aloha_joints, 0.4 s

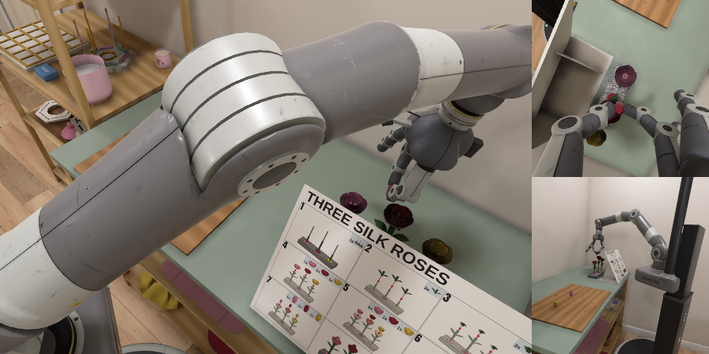R joints 15 45 27 64 -40 99 -72, 698 32 247, -15 15 -98, 65 76 2, 12, tips 0 -20 176, 30 97 176, 0 15 177, -30 103 173. Torso joints 766. Camera 268 -271 764, 31 60 -74, 91 -42 3
[0.270, 0.788, 0.477, 1.110, -0.699, 1.735, -1.265, 0.08, 0.000, -0.020, 0.176, 0.030, 0.097, 0.176, 0.000, 0.015, 0.177, -0.030, 0.103, 0.173, 0.766]

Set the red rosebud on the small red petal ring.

[0.303, 0.805, 0.461, 1.089, -0.709, 1.747, -1.319, 0.00, 0.000, -0.012, 0.173, 0.030, 0.097, 0.176, 0.000, 0.002, 0.172, -0.030, 0.109, 0.169, 0.766]
